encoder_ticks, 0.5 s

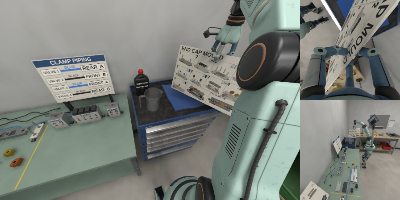R joints 32 19 52 1 99 26, 447 -270 457, 5 -7 -100, 53 -84 9, 0, tips 0 -14 133, 5 1 133, -5 1 133. Torso joints 298. Base. Head -15 45. Camera 49 189 673, 68 -18 -71, -26 -97 0
2413,2268,2638,2062,3175,2348,0,0,-14,133,5,1,133,-5,1,133,298,0,0,2048,1879,2560

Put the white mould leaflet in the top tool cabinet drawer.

2303,2395,2489,2056,3216,2574,11,0,1,121,-17,-10,112,17,-10,112,299,0,0,2048,1879,2559
